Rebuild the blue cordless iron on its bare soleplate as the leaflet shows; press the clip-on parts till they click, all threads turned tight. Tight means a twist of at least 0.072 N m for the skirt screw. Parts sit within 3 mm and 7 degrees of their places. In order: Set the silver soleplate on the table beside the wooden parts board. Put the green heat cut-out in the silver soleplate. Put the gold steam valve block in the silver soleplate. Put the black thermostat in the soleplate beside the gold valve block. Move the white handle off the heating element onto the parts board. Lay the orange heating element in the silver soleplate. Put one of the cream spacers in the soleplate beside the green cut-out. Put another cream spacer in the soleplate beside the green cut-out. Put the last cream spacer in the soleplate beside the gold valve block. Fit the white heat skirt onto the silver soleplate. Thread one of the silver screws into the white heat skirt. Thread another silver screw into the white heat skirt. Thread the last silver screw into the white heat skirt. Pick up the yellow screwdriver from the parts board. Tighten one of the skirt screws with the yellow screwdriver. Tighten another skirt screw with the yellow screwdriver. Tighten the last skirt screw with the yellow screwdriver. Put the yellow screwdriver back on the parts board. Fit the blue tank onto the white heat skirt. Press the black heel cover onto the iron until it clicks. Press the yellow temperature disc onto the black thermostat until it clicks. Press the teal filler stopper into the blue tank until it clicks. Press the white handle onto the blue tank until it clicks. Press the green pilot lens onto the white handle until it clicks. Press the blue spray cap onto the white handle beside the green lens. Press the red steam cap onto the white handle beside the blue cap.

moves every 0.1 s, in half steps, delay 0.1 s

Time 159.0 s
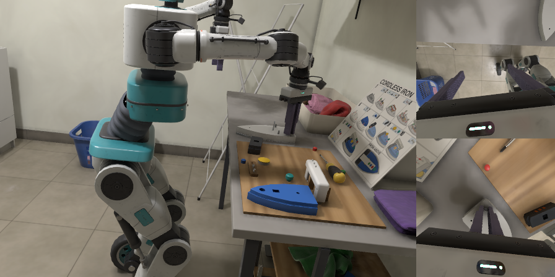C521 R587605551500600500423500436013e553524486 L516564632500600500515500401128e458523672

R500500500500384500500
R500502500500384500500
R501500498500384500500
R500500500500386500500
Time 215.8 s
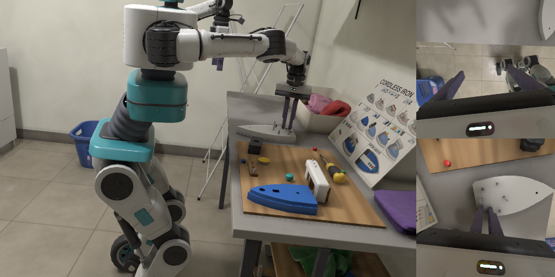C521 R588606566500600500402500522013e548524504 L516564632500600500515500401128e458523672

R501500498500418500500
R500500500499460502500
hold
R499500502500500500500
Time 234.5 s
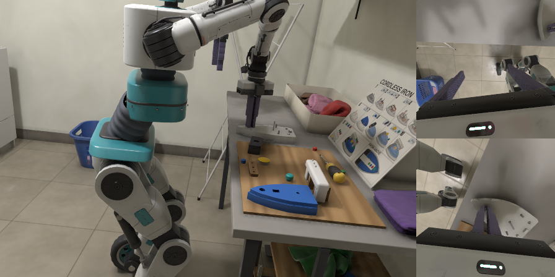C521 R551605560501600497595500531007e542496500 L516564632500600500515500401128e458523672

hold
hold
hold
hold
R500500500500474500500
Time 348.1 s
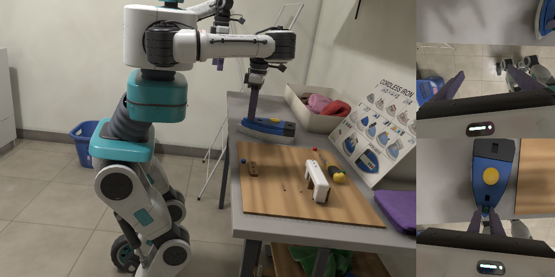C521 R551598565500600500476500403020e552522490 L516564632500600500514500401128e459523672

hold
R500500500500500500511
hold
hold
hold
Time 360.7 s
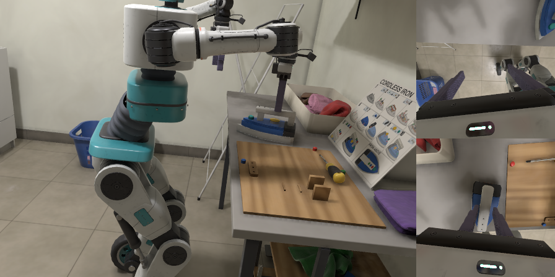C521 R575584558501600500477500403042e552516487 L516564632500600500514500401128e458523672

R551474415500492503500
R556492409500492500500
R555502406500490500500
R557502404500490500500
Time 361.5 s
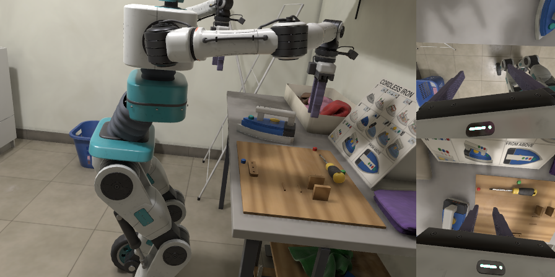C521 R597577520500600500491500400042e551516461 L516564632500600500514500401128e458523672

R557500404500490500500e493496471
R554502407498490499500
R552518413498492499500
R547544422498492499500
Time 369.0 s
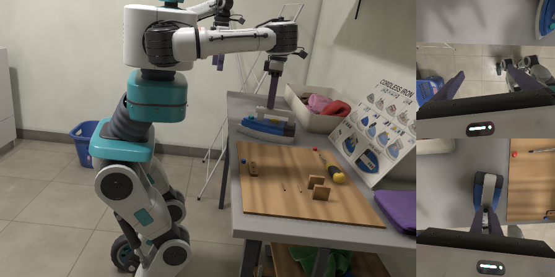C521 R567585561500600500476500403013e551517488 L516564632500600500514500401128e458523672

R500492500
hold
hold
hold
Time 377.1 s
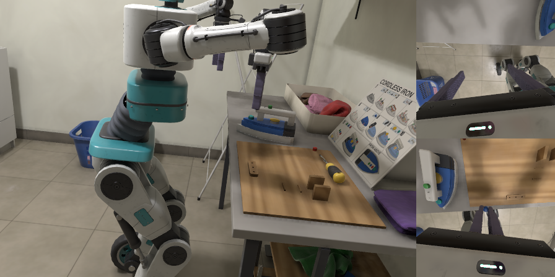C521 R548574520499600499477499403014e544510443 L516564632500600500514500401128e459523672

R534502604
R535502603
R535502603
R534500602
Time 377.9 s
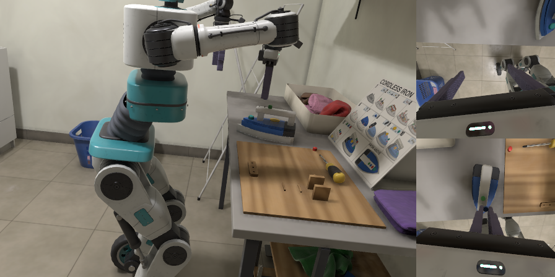C521 R561577561499600499476499403014e551511486 L516564632500600500514500401128e459523672

R503508505
hold
hold
R501516498
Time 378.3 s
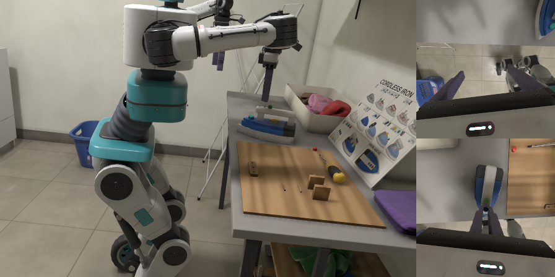C521 R562579563500600500476500403014e551513488 L516564632500600500514500401128e459523672

R500530500
R500530500
R500520500
R500510500
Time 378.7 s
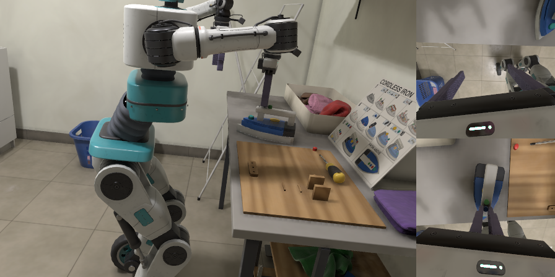C521 R562584562500600500477500403014e551515488 L516564632500600500514500401128e458523672

hold
hold
R500510500
R500516500
R500522500
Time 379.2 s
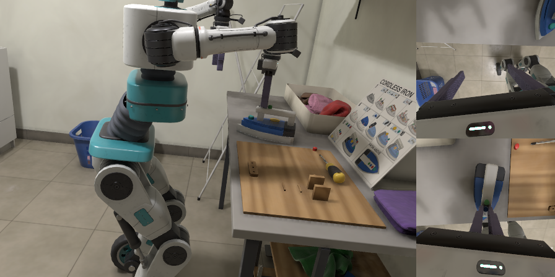C521 R562584563500600500477500403014e551516488 L516564632500600500514500401128e458523672

R500526500
R500528500
R500526500
R500516500
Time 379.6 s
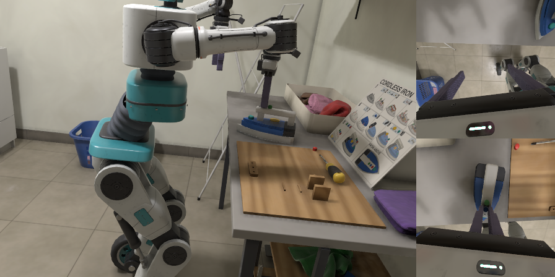C521 R562585563501600500476500403014e551516488 L516564632500600500514500401128e458523672

R500506500
R500500500
R500496500
R500494500
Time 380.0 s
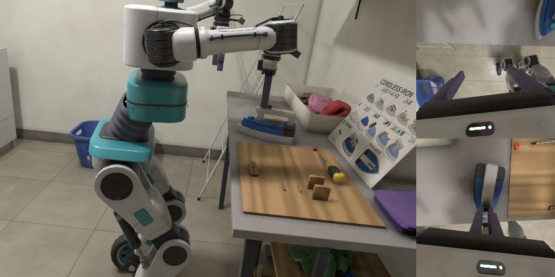C521 R562585563500600500477500403014e551516488 L516564632500600500514500401128e458523672

R500494500
hold
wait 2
R500500500
R500502500
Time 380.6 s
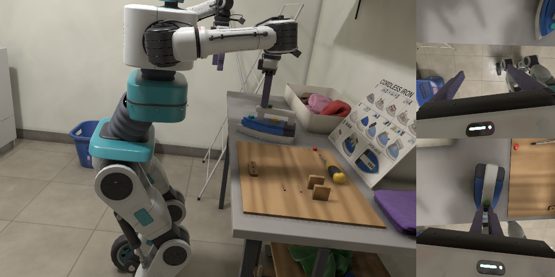C521 R562584563500600500476500403014e551515488 L516564632500600500514500401128e459523672

R500504500
hold
hold
hold
R500498500500500500511
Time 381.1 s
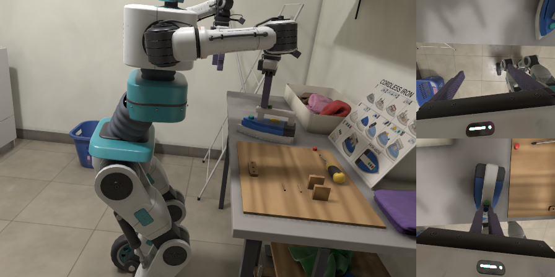C521 R562585563500600500476500403014e551516488 L516564632500600500514500401128e459523672

hold
hold
R498500499
hold
hold
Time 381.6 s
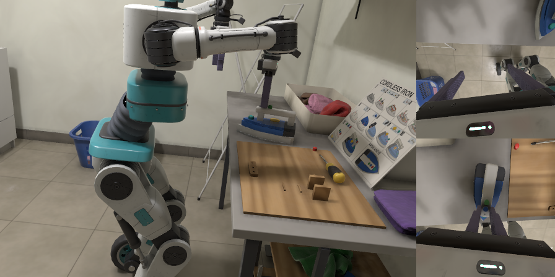C521 R562584562500600500477500403025e551516488 L516564632500600500514500401128e459523672

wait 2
R509474495500500500503e497478495
R521450486e496470489
R548454466
R573476451
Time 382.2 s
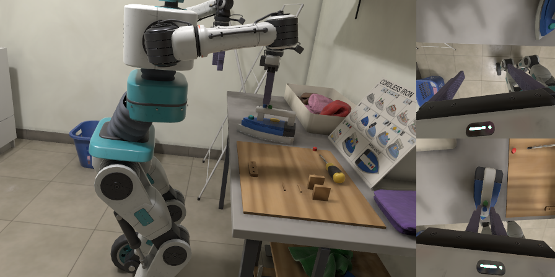C521 R564579561500600500476500403025e551512487 L516564632500600500514500401128e459523672

R586490444
R586498441
R587500439
R587502439
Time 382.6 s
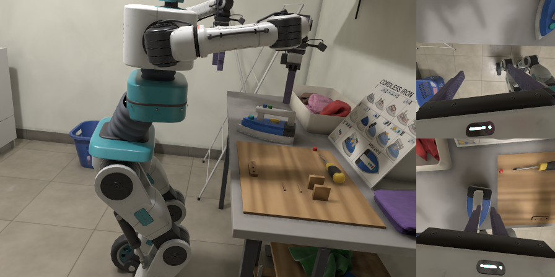C521 R581576549500600500477500403028e552513480 L516564632500600500514500401128e458523672

R587504439
R585512442
R570538454
R550570466
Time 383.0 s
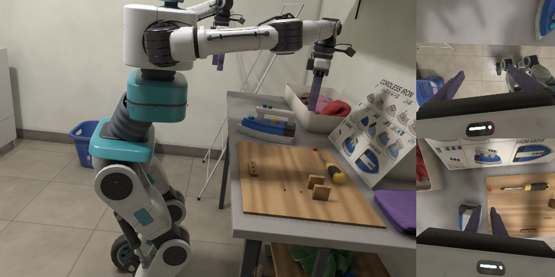C521 R600577536499600500477500403028e552515479 L516564632500600500514500401128e458523672

R527592483
R509596495
R502582501
R500562503
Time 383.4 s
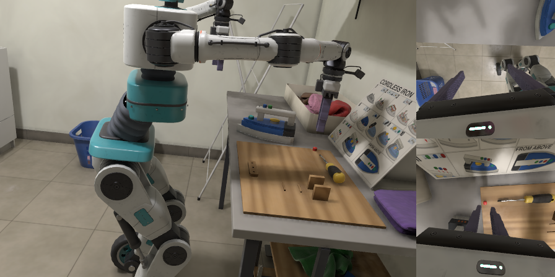C521 R607592531499600500477500403028e553525479 L516564632500600500514500401128e458523672

R499534502
R500510500
hold
hold
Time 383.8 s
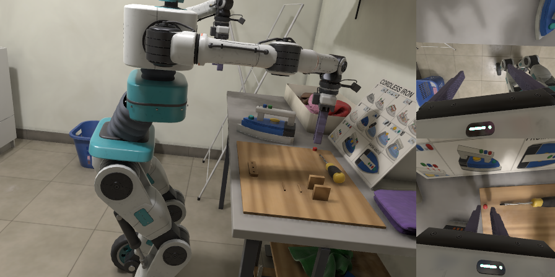C521 R607603531500600500476500403028e553529480 L516564632500600500514500401128e458523672

R499518502
R499538502
R500538500
R500526500
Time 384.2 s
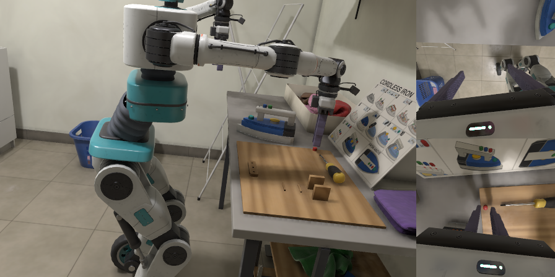C521 R607607532500600500477500403028e553531480 L516564632500600500514500401128e458523672

R500514500
hold
hold
hold
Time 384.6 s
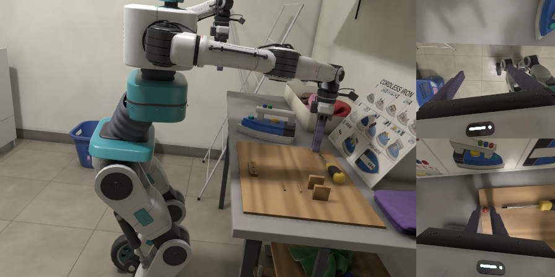C521 R607611531500600500477500403028e553533481 L516564632500600500514500401128e459523672

R500500500500500500472
hold
hold
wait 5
R500470500
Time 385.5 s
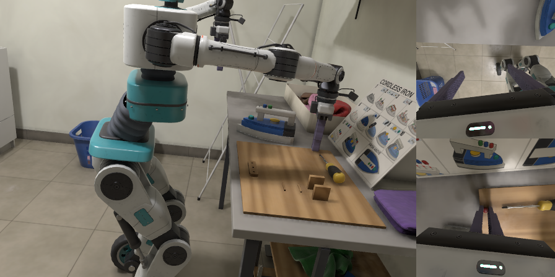C521 R607611531500600500477500403013e553533481 L516564632500600500514500401128e458523672

R500438500
R500414500
R500404500
R499396502
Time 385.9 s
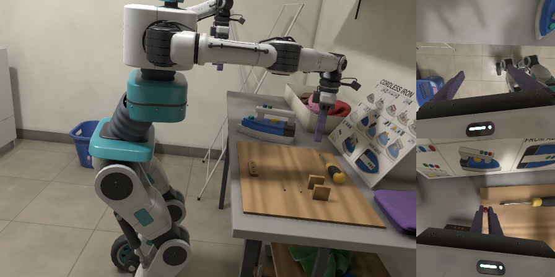C521 R607600532501600500476500403013e553527479 L516564632500600500514500401128e458523672

R489400507
R465418521
R441442538
R426470548e495474493
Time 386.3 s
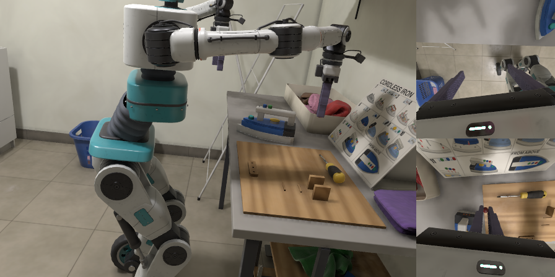C521 R604578534501600500477500403013e552516479 L516564632500600500514500401128e459523672

R415490555e497482500
R411500557e497490503
R411500557e497492510
R414500556
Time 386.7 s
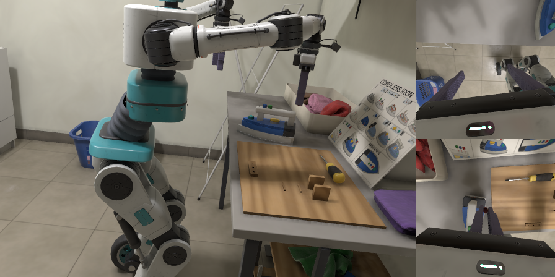C521 R588574544501600499477500403013e552512479 L516564632500600500514500401128e458523672

R414500556
R414500556
R418504554
R440518539
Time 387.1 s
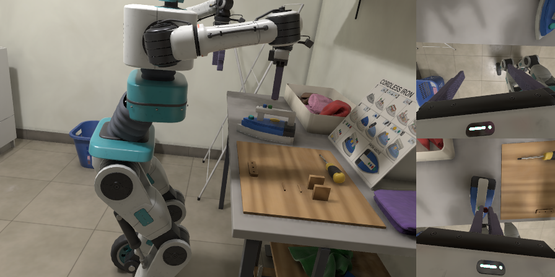C521 R567574558501600500476500403013e551510485 L516564632500600500514500401128e459523672

R464528522
R484522510
hold
hold
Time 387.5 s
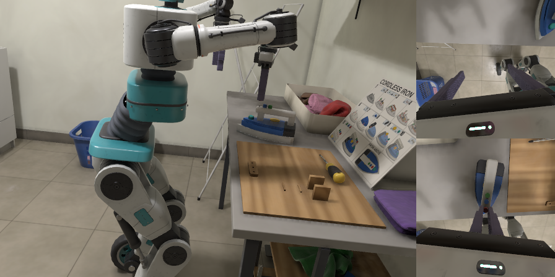C521 R558579564500600500477500403013e550512489 L516564632500600500514500401128e459523672

hold
R501514498
R501528498
R501528498
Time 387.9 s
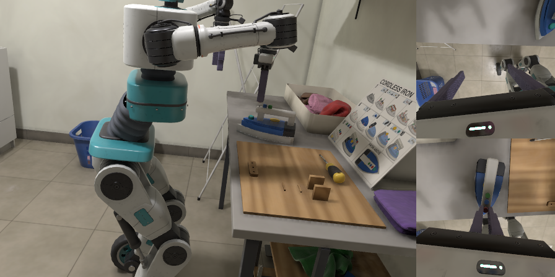C521 R558581564500600500477500403013e551512489 L516564632500600500514500401128e459523672

R500520500
R500512500
hold
hold
hold
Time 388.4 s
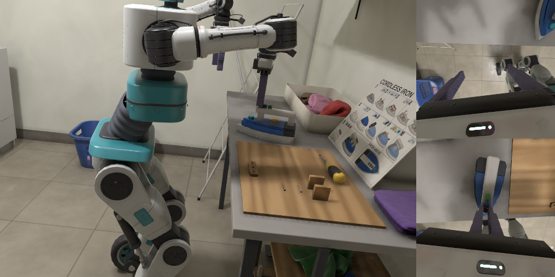C521 R558584564500600500476500403013e551515489 L516564632500600500514500401128e458523672

R500510500
R500516500
R501522498
R500524500
R500526500
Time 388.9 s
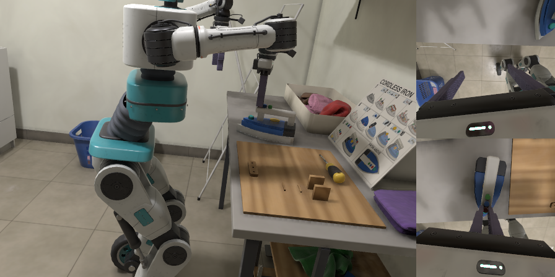C521 R558584564500600500476500403013e551515489 L516564632500600500514500401128e458523672

R500524500
R501516498
R500506500
R500500500
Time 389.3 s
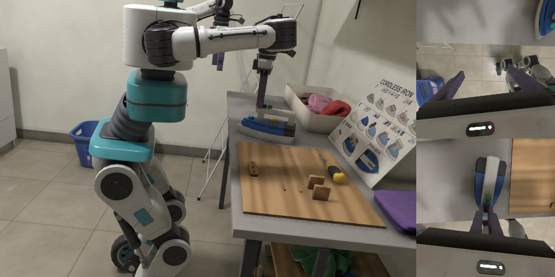C521 R558585564500600500476500403013e551515489 L516564632500600500514500401128e458523672

R500496500
R500494500
R500494500
hold
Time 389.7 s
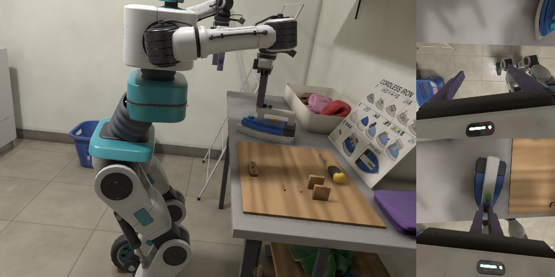C521 R558584564500600500477500403013e551515489 L516564632500600500514500401128e459523672

R498496499
hold
hold
R500502500
R500504500
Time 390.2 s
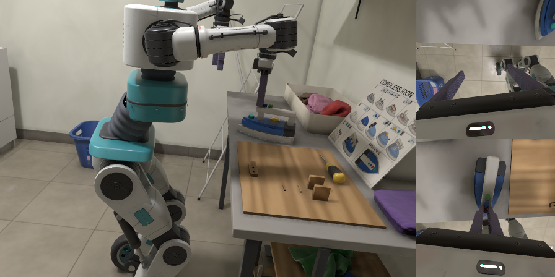C521 R558584563500600500477500403013e551514489 L516564632500600500514500401128e459523672

hold
hold
R500500500
hold
R500500500500500500511
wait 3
